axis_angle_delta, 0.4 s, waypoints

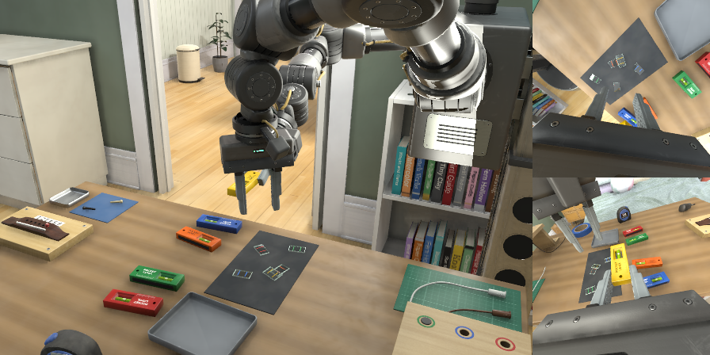R 387 376 891, 1 90 -43, 100 -1 0, 29. L 320 488 901, -3 -4 -100, 81 58 -4, 44. Camera 17 1115 1280, 38 -82 -43, -91 -42 0

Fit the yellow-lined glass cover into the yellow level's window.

right position: 0.0 0.0 0.0; gripper: 0.0
left position: -2.3 1.8 -6.8; rotation: -0.04 0.06 1.00 28.9; gripper: 2.9
